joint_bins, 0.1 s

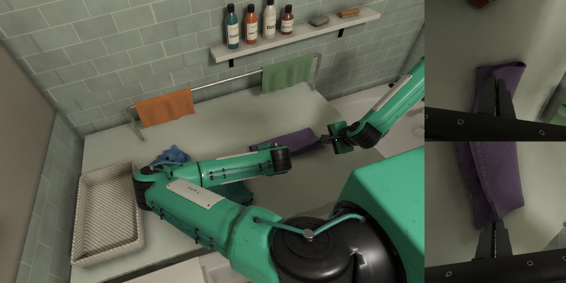R joints 99 30 -140 126 -160 64 39, 525 -157 48, 64 5 -76, 76 -4 64, 4. L joints 70 38 -103 123 22 -77 10, 529 108 51, 63 -6 -78, 78 4 63, 4. Torso joints 697. Base. Camera 4 368 820, 66 -10 -74, -29 -95 -13

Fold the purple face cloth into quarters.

131 131 134 123 146 119 112 0 134 127 131 122 145 132 119 2 128 128 128 128
